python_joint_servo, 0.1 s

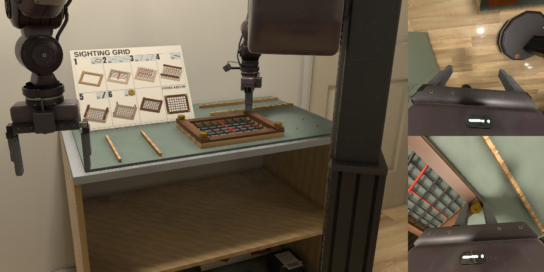R joints -33 114 -40 100 -14 10 -76, 233 -564 60, 0 0 -100, 3 -100 0, 32. L joints 107 60 -128 103 -65 3 -111, 449 328 162, 0 0 -100, -88 -47 0, 110. Torso joints 829. Base. Camera -15 939 463, 26 -91 -32, -96 -27 0
right.servo_j([-0.571, 1.985, -0.702, 1.750, -0.246, 0.171, -1.318])
right.gripper.move(0.032)
left.servo_j([1.863, 1.041, -2.240, 1.795, -1.135, 0.052, -1.940])
left.gripper.move(0.110)
torso.move(0.829)
base.move(0.000, 0.000, 0.000)

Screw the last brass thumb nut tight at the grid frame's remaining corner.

right.servo_j([-0.696, 2.060, -0.674, 1.755, -0.133, 0.184, -1.750])
left.servo_j([1.864, 1.041, -2.240, 1.796, -1.136, 0.053, -1.940])
